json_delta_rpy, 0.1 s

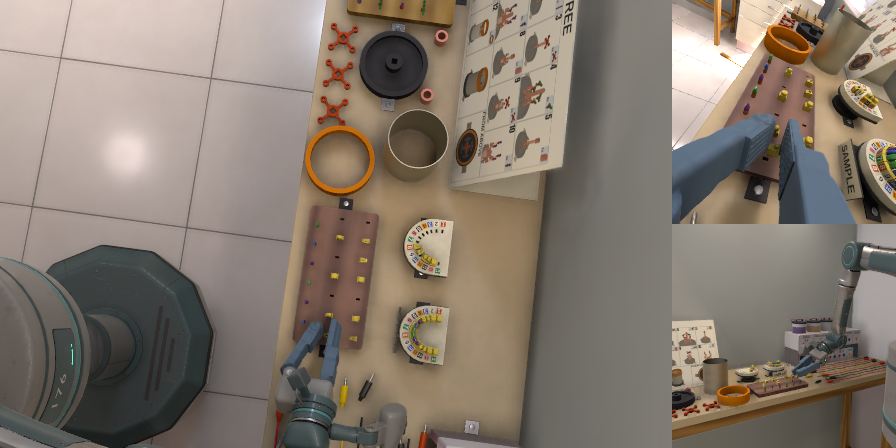R 567 125 54, 7 85 -51, 99 0 14, 11. Base. Camera 559 135 1301, 0 13 -99, 99 13 1

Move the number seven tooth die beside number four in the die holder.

{"arm": {"position": {"x": 0.3, "y": 0.1, "z": -3.3}, "rotation": {"roll": 0.0, "pitch": 0.0, "yaw": 0.2}, "grip": 0.10}}
